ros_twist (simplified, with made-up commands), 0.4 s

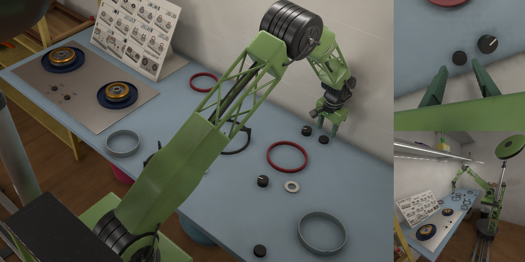R 942 -124 918, 5 -1 -100, 17 98 0, 53. Base. Camera -276 -550 2077, 53 48 -70, 67 -74 0

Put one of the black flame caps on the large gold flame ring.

twist: {linear: {x: 0.003, y: 0.002, z: -0.093}, angular: {x: -0.01, y: -0.04, z: 0.00}}
gripper: {position: 0.053}
cmd_vel: {linear: {x: 0.000, y: 0.000}, angular: {z: 0.000}}
